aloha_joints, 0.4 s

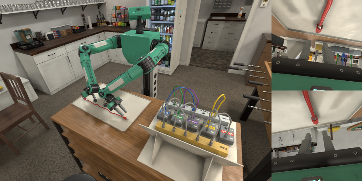R joints 93 12 -126 75 78 -104 -27, 652 -224 59, 0 -80 -61, 100 -1 0, 30. L joints 94 11 -128 75 80 -103 -27, 653 225 63, -1 79 -61, -100 -1 0, 30. Torso joints 697. Base. Camera 1192 740 775, -66 -48 -57, -56 83 -5
[1.644, 0.194, -2.226, 1.304, 1.398, -1.791, -0.469, 0.27, 1.619, 0.202, -2.192, 1.301, 1.360, -1.813, -0.466, 0.27, 0.697, 0.000, 0.000, 0.000]

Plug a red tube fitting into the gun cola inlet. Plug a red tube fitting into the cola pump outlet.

[1.622, 0.176, -2.256, 1.280, 1.398, -1.747, -0.463, 0.25, 1.586, 0.189, -2.203, 1.268, 1.348, -1.791, -0.466, 0.26, 0.695, 0.000, 0.000, 0.000]
